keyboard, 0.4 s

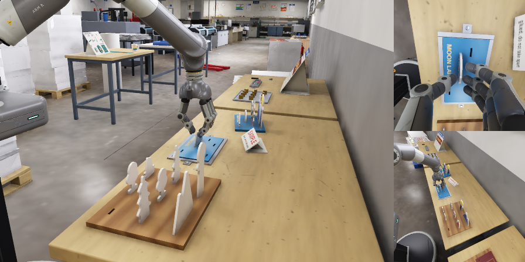R 7 370 1088, 6 100 -1, 95 -7 -31, 12, tips 0 -18 175, 30 22 178, 0 17 176, -30 22 178. Camera 439, 1 33 94, 100 -2 0

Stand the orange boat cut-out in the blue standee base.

> a38 r26 s73 z7 thumb 0 -1 0 middle 0 1 1
